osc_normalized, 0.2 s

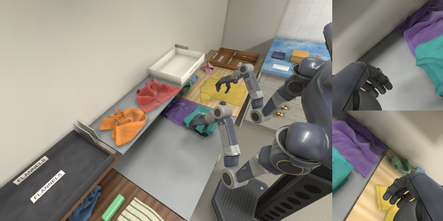R 458 -374 183, 0 0 -100, 100 0 0, 40, tips 15 19 124, 21 74 125, 4 75 125, -13 75 122, -28 77 109. L 457 26 184, 0 1 -100, -100 0 0, 40, tips 15 -19 124, 21 -74 125, 4 -74 125, -13 -75 122, -28 -76 110. Base. Camera 238 622 978, 43 -56 -71, -84 -54 -8

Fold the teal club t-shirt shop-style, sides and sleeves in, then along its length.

[0.077, 0.182, -0.005, -0.022, -0.014, 0.180, 0.16, 0.000, 0.000, 0.000, 0.000, 0.000, 0.000, 0.000, 0.000, 0.000, 0.000, 0.000, 0.000, 0.000, 0.000, 0.000, -0.010, -0.071, -0.010, -0.009, -0.006, -0.208, 0.17, 0.000, 0.000, 0.000, 0.000, 0.000, 0.000, 0.000, 0.000, 0.000, 0.000, 0.000, 0.000, 0.000, 0.000, 0.000, 0.000, 0.000, 0.000]
